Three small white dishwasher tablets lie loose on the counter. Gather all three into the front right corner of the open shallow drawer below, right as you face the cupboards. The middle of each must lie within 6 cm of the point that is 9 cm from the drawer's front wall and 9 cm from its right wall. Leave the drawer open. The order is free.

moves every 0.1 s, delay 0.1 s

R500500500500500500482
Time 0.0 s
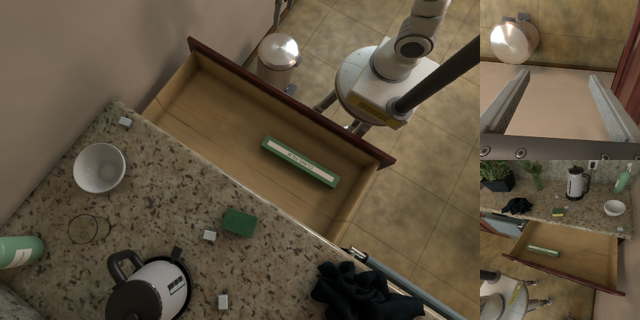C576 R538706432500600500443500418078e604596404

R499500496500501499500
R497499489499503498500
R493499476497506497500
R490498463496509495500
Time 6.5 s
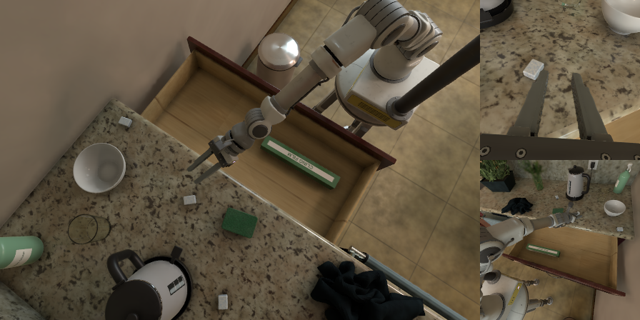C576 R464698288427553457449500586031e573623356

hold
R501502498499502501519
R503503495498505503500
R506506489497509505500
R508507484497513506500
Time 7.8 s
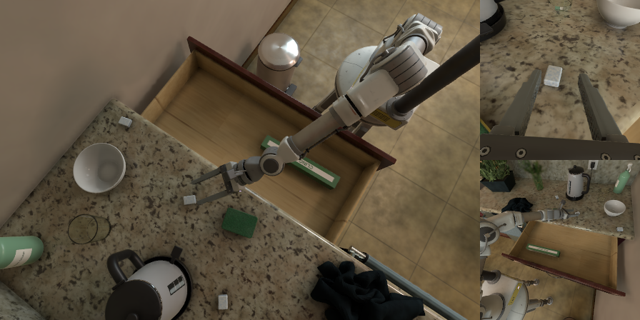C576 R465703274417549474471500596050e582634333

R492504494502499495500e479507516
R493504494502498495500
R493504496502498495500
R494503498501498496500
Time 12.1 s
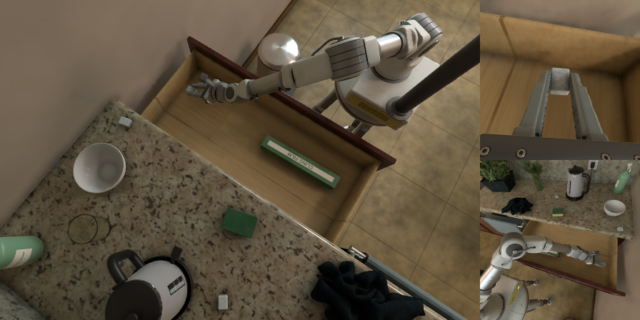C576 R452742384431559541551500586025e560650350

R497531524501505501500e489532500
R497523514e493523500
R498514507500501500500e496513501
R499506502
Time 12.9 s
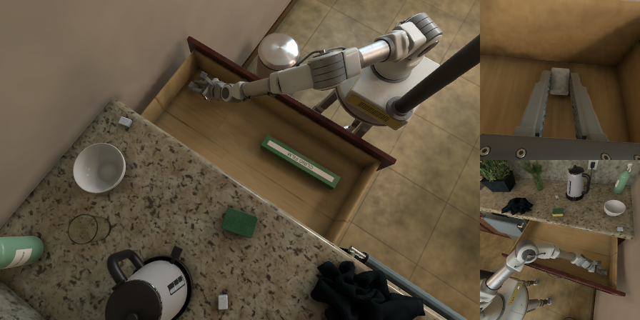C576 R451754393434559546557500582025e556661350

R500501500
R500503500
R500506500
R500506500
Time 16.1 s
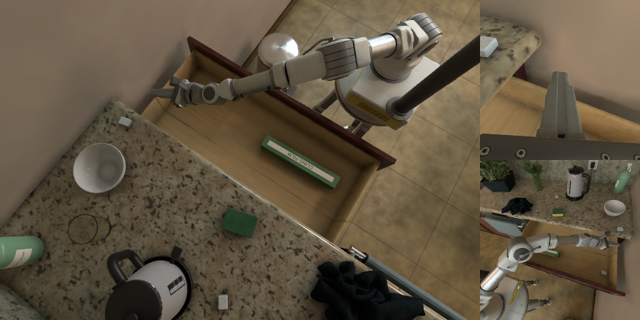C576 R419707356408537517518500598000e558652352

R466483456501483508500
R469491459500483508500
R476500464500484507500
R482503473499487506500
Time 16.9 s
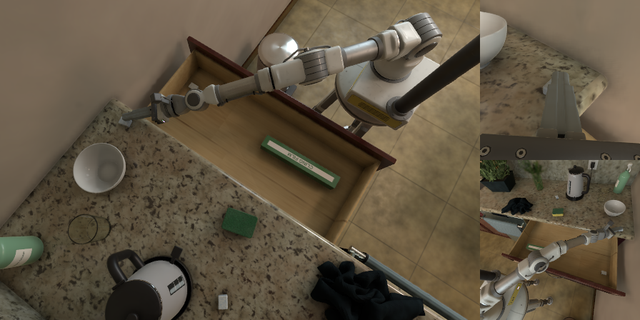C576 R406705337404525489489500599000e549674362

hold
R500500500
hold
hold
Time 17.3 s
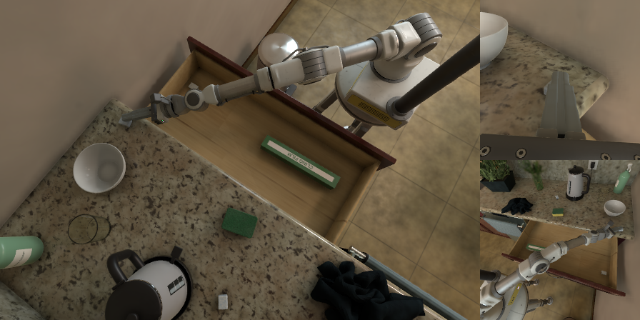C576 R406705337404524489489500599000e549675362

hold
R500502500
R500505500
R500506500
R500505500
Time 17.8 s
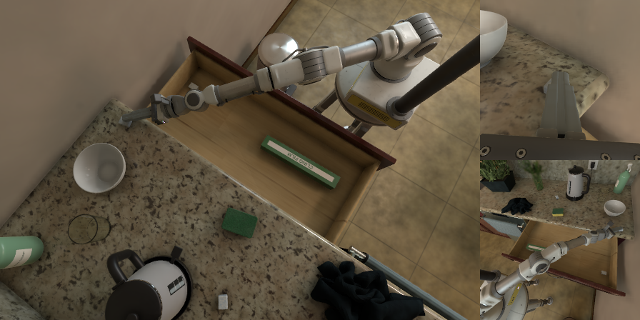C576 R406707337404525489489500599000e549676362

R501503499
R502503498500501500500
R506504496500502499500
R510505494500502498500
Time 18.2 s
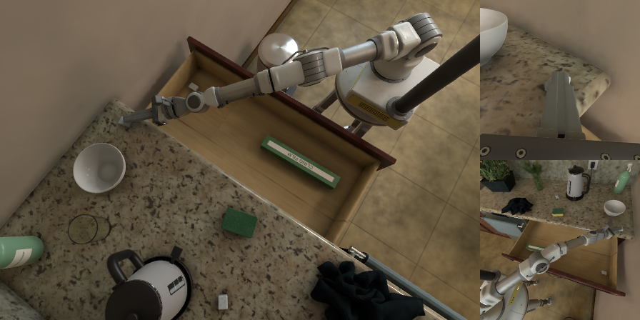C576 R406707336404525490490500600000e550675360

R515505491501502497500e517489464
R519504489501503496500
R523504486501503495500
R525503486500504495500
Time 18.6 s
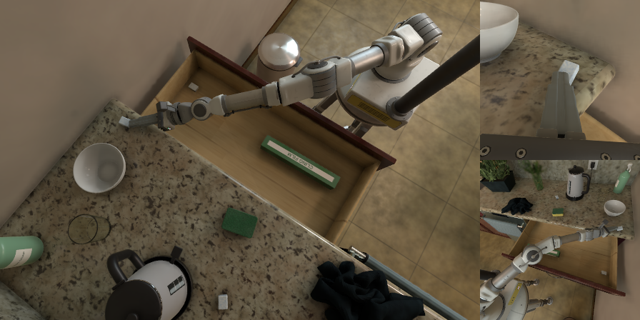C576 R413708332405529494494500600000e556670347

R526500484500503495500
R527502483500502494500
R526502484500502494500
R523502486500502495500
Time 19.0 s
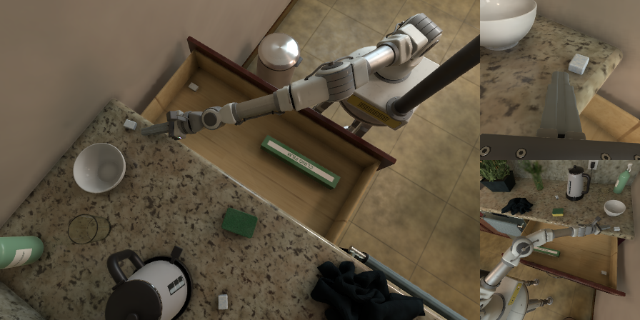C576 R423708325407536497497500600000e562658342

R520503488501502496500
R516504491501501497500
R510503495500501498500
R504501497
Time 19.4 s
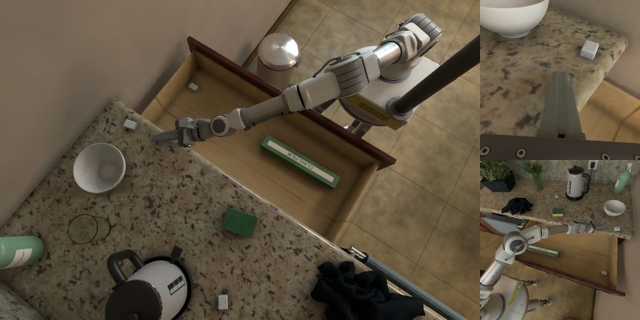C576 R430710320408540499499500600000e565652340

hold
hold
R497497503500500500540
R493494506500500501540
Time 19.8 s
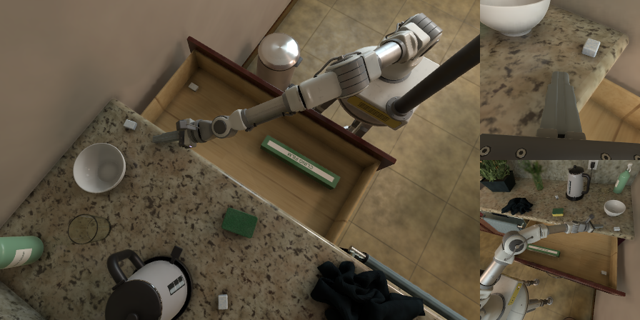C576 R430709320409540499499500600008e565652340

R484488512500501503540
R477486515500501504538
R470488519500500505500
R467494518500499505500
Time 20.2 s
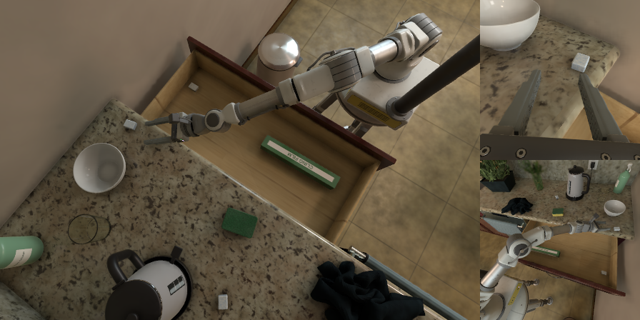C576 R420704327406535500500500600060e559655347

R470501515500499505500
R474506513499499505500
R481510508499498504500
R485511506500498503500
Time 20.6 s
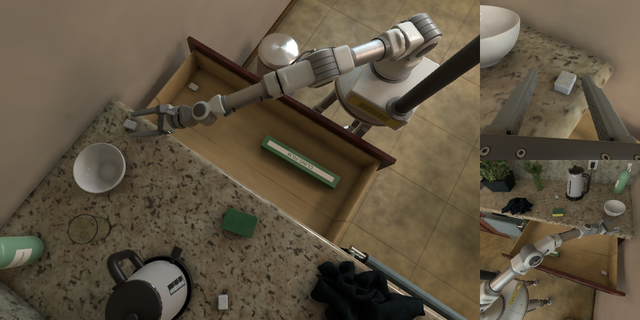C576 R410707333405530498498500600060e552669356

R490508503500498502500
R493507503500498502500
R496503502
R498503501
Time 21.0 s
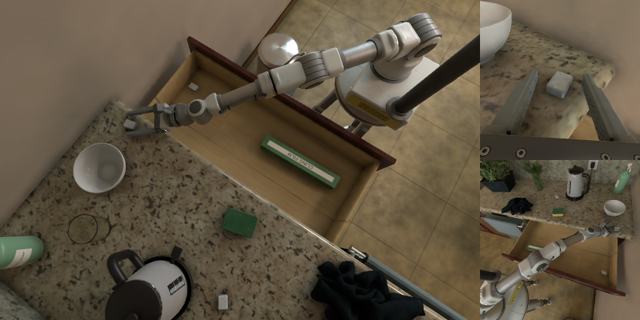C576 R408710334404528496496500600060e550677360

R499501501
hold
hold
R500500500500500500461
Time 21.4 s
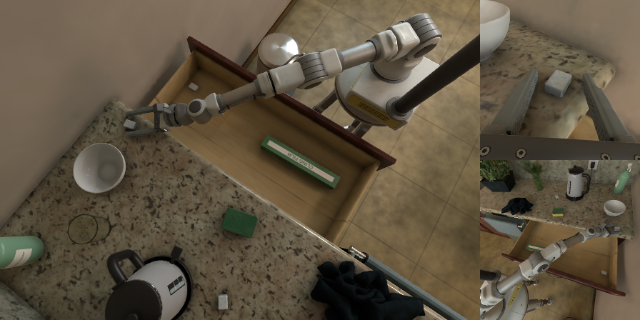C576 R408710334404527496496500600060e550678361

hold
hold
hold
hold
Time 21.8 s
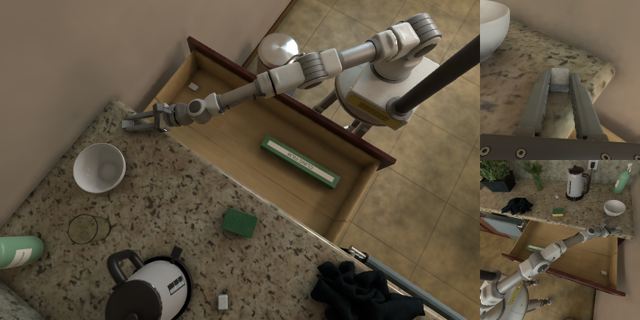C576 R408710334404527496496500600025e550678361

hold
R500500499500500500493
R500500499500500500504
R500500500
hold
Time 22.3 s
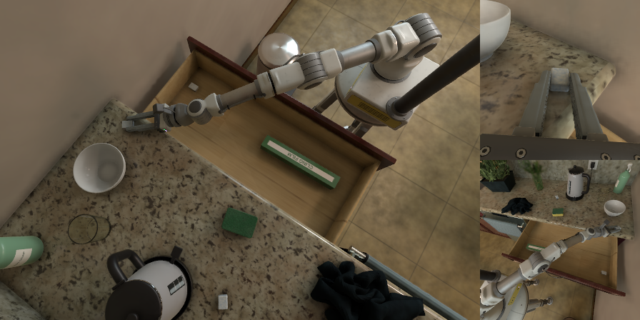C576 R408710334404527496496500600025e550679361

hold
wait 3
R501495500
R502490501500501500500
R505485505500504500500
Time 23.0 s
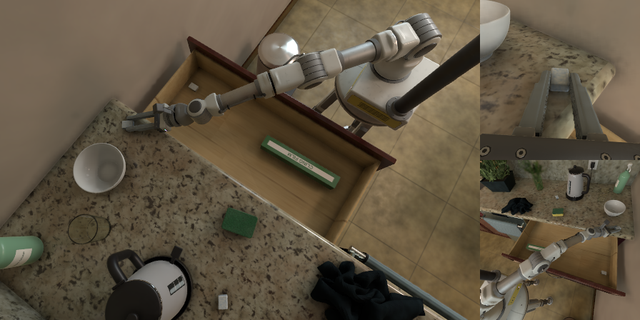C576 R408709334404527496496500600025e550676360

R509485510500507500500
R515488518500512500500
R521494524500517500500
R525502529500519500500e517479474
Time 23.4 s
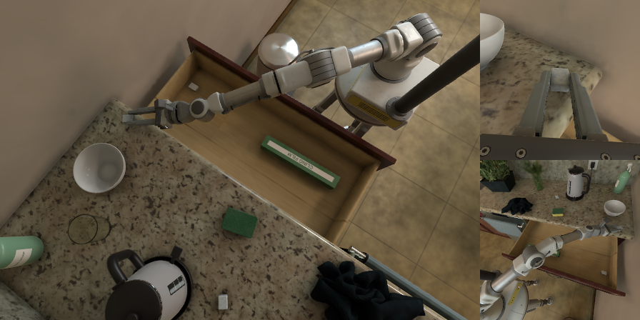C576 R414703340404527511512500599025e555664352

R528509531500519500500
R532517535500518500500
R535524536500516500500
R537529537500514499500
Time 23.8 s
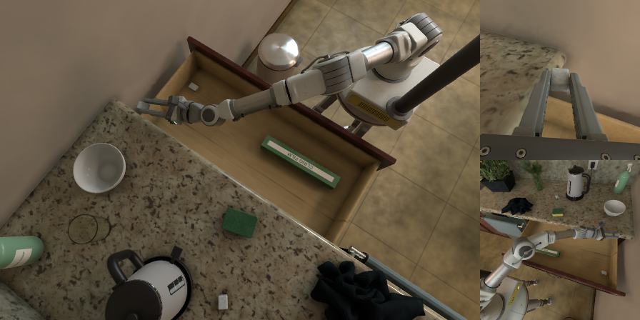C576 R426709353410527534535501594025e562658342

R537532536500513499500e515500480
R536536535500511498500e513506481
R535538533499509497500
R533539533499508497500
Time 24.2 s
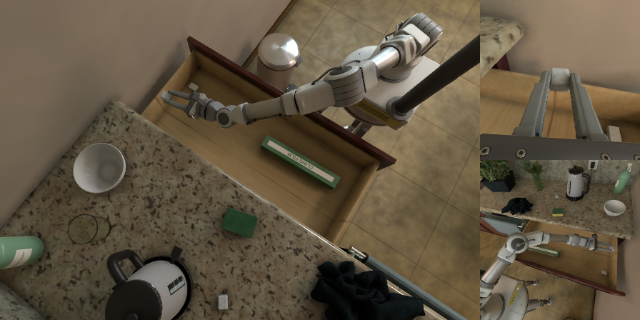C576 R439721366416529546548500588025e567659334

R532540532499507497500
R530543530499507497500
R528541528498506497500
R523539524498505498500e501521494
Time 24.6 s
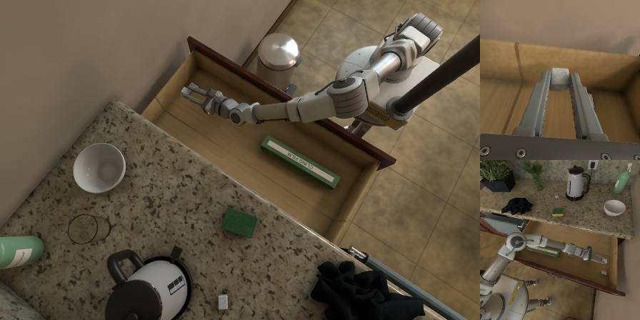C576 R453737378422533553556500583025e569665330

R518536520499504498500e500522496
R512531515499503498500e498520499
R508526511499503499500e497518501
R503517506e497512502
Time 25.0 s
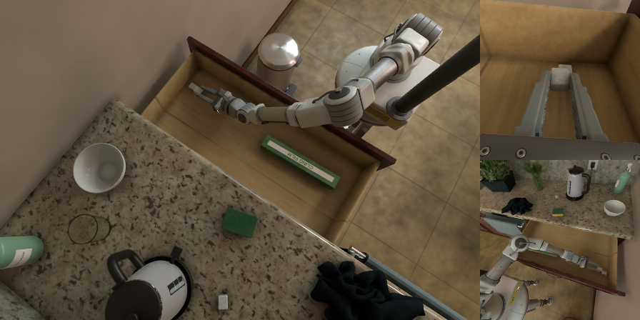C576 R460751386425536556560500580025e569674329

R501511503
R499504501
hold
R500501500
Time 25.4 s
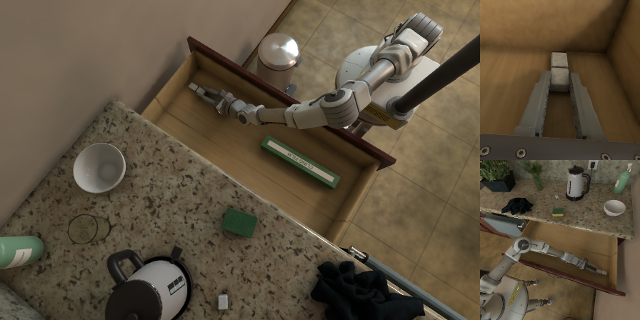C576 R460755387426536557561500579025e568676330

hold
hold
R500501500500500499513
hold
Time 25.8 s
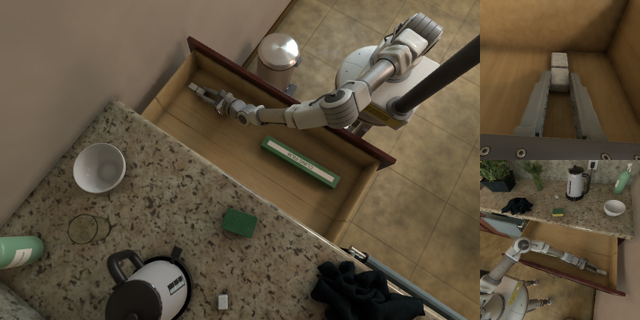C576 R460755387426536557561500579032e568676330

hold
hold
R501496498
R503490496
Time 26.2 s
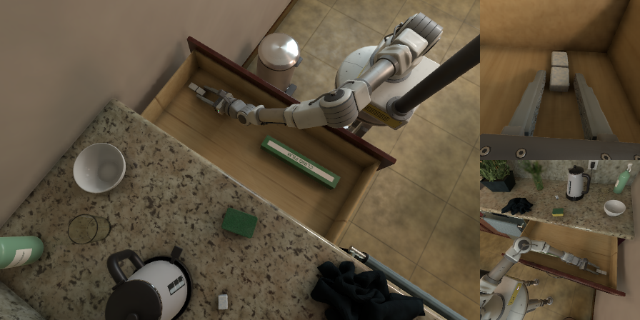C576 R460755387426536557561500579038e568675330

R506481487
R510471477500499501500
R514465466501499501540
R516464460501499501540
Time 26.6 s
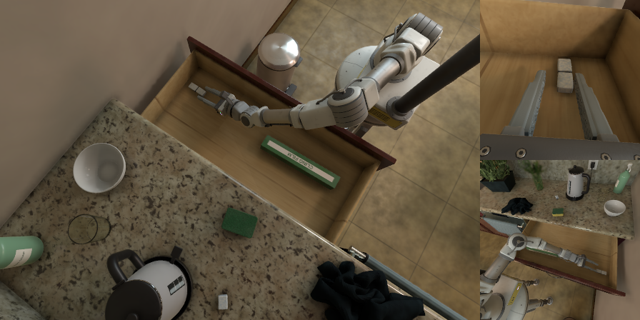C576 R464744378425535556560500580044e573665326

R516466456501499501536
R517467454e523471491
R517468453501499501500
R517469453
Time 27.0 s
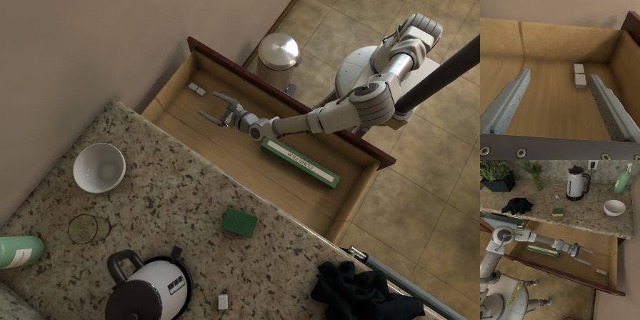C576 R471729357424533555559500581080e582652322

R517469453500499501500
R517471452500498501500
R517471451501498501500
R517471451501498501500
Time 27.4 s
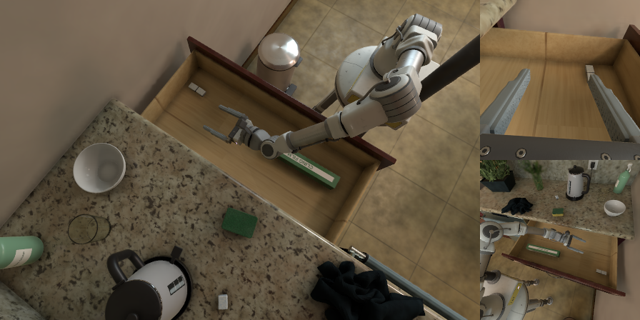C576 R477718339422532554557500582080e590643321

R517472450500497501500
R518473451500497501500
R518475450500496500500e516494494
R518476449501496500500
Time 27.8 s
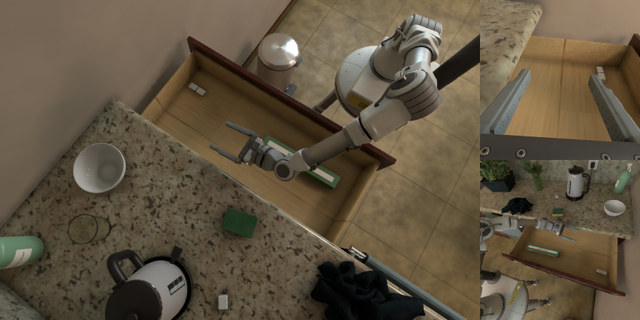C576 R484707319420532551553500584080e597639320

R518478447501495500500
R518481447500496501500e504500498
R518484446500495501500e501504497
R518487444500494500500e498507497
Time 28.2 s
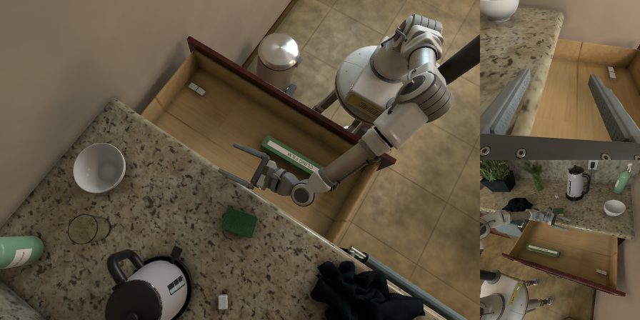C576 R491699297417531546548500588080e600639318

R519491444500493500500e500512494
R519493445500493500500e498515493
R521498443500492500500e500519491
R521503444499491499500e499522490
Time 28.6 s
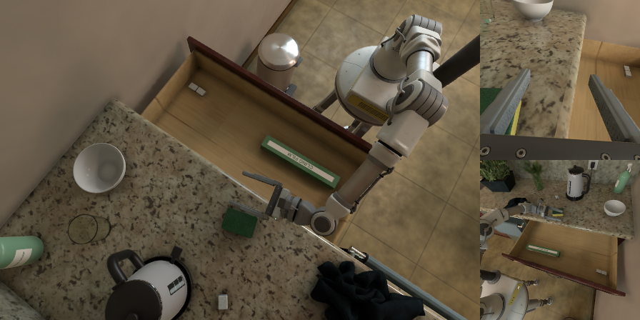C576 R499696271412532536538500593080e599645315

R521508448499491499500e499525490
R520511454499492499500e499526491
R516511465500494499500e500524493
R511509476500495499500
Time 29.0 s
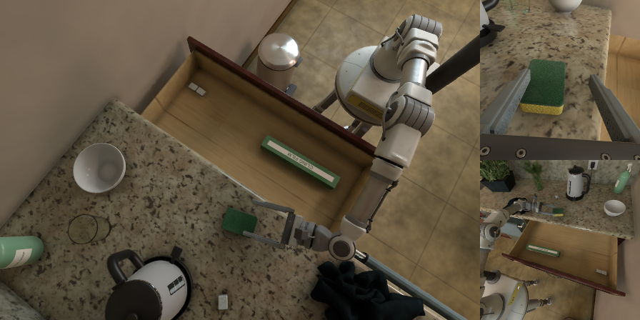C576 R506700255410533527529500596080e599655311

R505506488
R502502495
hold
hold
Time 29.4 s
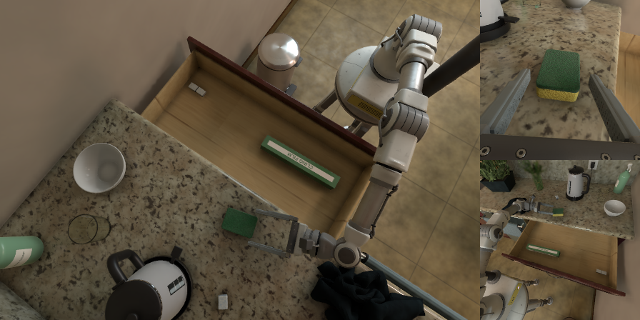C576 R507701251409534525527500596080e599658310

hold
R496507501
R493513501
R491517502
R492515502
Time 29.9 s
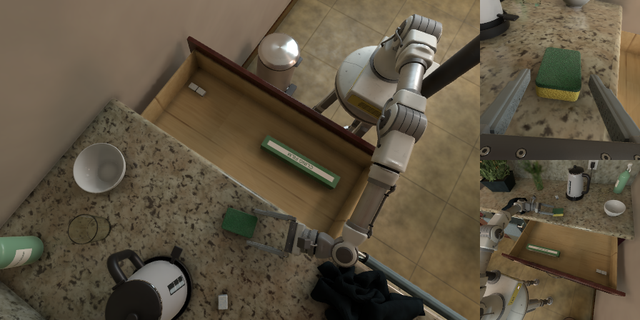C576 R505706252409534525527500596080e598661310

R494511502
R497507501500500500481
R498503500
hold
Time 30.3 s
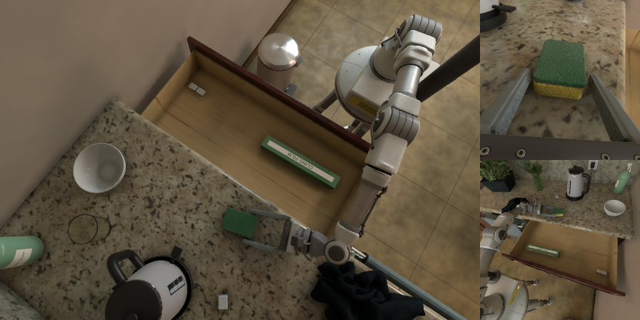C576 R503709252409534525527500596064e597664310

hold
hold
R500500500500500499490
R500500500500500499490
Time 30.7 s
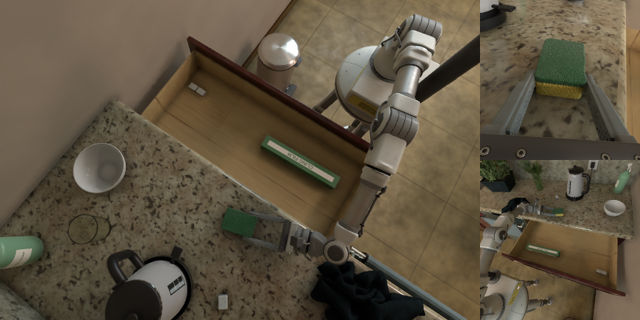C576 R503709252409534525527500596055e597664310

R499500500500500500495
hold
hold
hold
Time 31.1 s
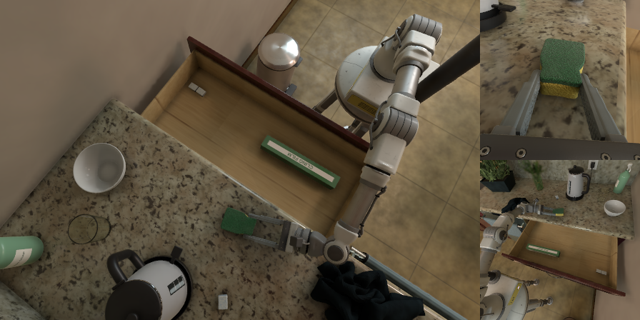C576 R503709252409534525527500596049e597664310

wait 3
R500494499
R500487497500498500500
R500477490500494500500
R500470482500490499500
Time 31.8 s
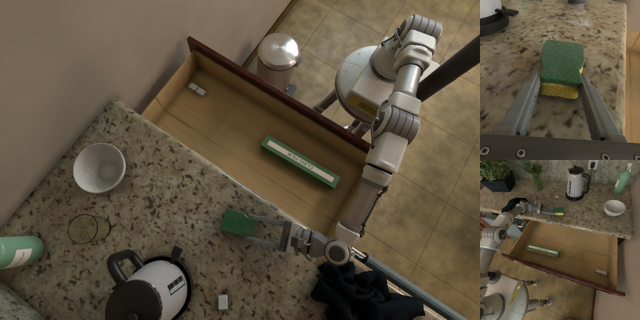C576 R503704251409534522523500597049e597660311

R500468472500485499500
R500470466500482498500
R501476462500480498500
R501480461500480499500
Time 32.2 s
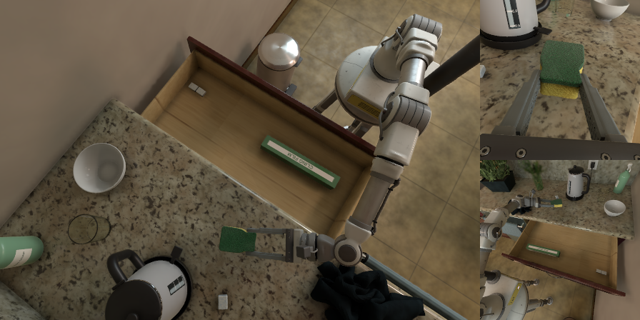C576 R503692238407536501500499600049e597652313

R501488460500479499500
R501494460500479499500
R500502460500479499500
R501508460500479499500
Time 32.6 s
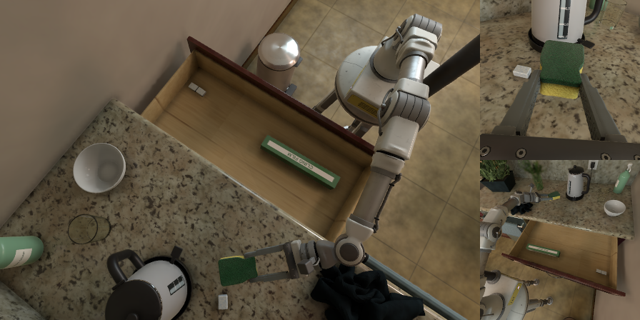C576 R503689221411538474472499596049e595652314

R500511461500479499500
R500513464499479500500
R501517467499479501500
R502521471499479501500
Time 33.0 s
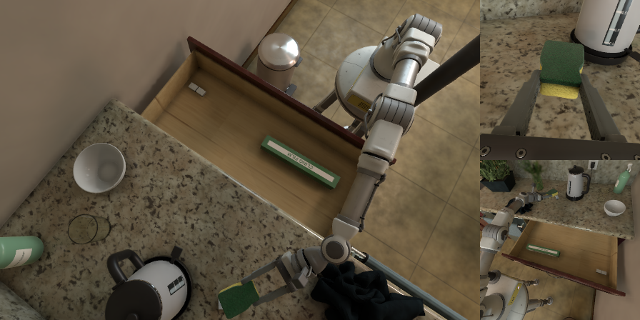C576 R503695207422538449445499584049e590660315

R502523475499480501500
R501523481499482501500
R501520486498485501500
R500516491498488501500
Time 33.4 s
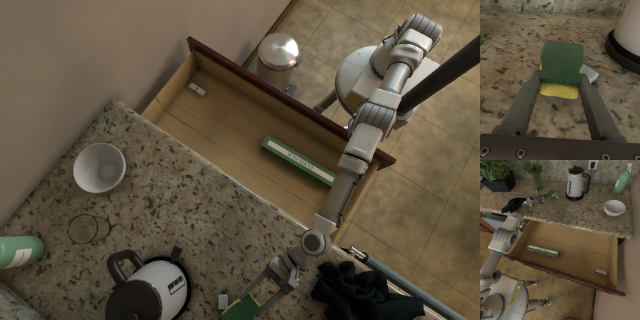C576 R503704198437536431426500567049e585669316

R500512495499492501500
R499508498499495501500
hold
hold
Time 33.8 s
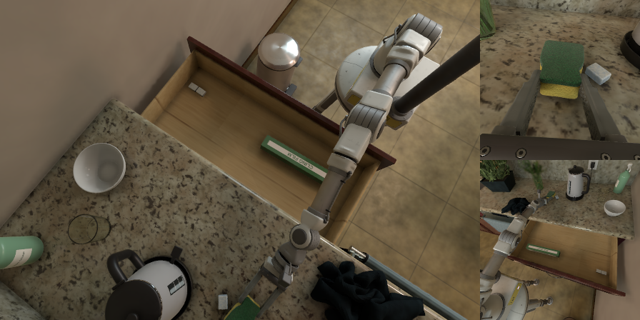C576 R503707197443534426421499561049e582672317

hold
R499501501
R497501502
R495501504500502500500
R494501505500503500500
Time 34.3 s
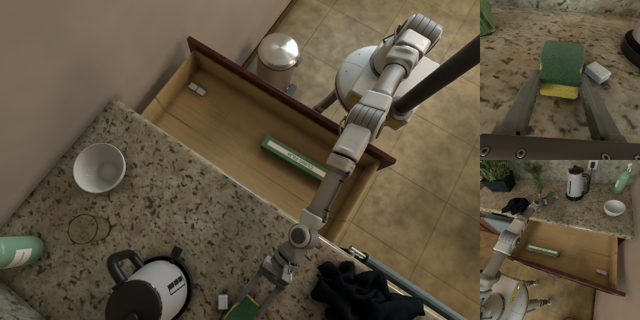C576 R502708198442534426421500562049e582672317

R495501504500503500500
R495500505500503500500
R495500505500503500500
R495499507500504500500
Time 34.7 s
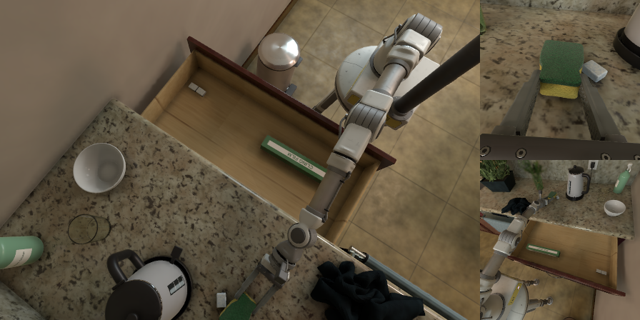C576 R500708200439534428424499565049e583671317

R494501509500505500500
R493499511500506500500
R490501514500508500500e508490497
R488499517500510500500e508490496
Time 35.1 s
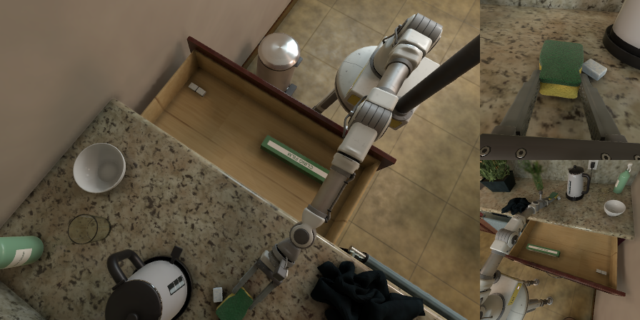C576 R498708203434534433429500570049e585667317

R489500519500511500500e508489497
R488500522500511500500e506487499
R489500524500512500500e506487499
R489500525500512500500e506488499
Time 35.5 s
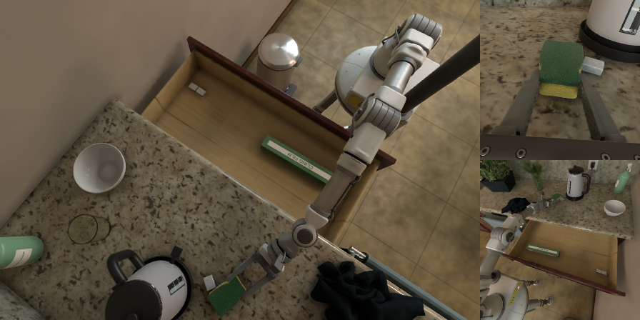C576 R493708212425534443440500580049e587662316

R490499525500512500500
R492500524501512500500
R493500525501512500500
R494501526500512500500
